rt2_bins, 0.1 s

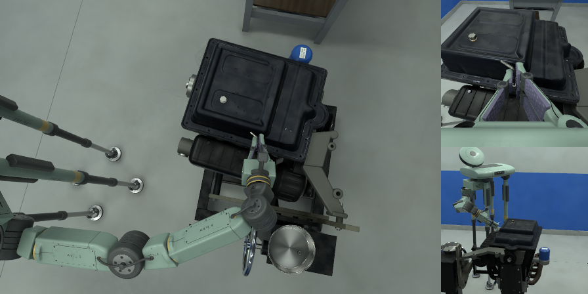R 405 732 1022, -63 51 -58, 64 77 -1, 4. Camera 476 552 1885, -14 9 -99, 56 83 0

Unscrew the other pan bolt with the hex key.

0 128 128 131 129 128 126 255
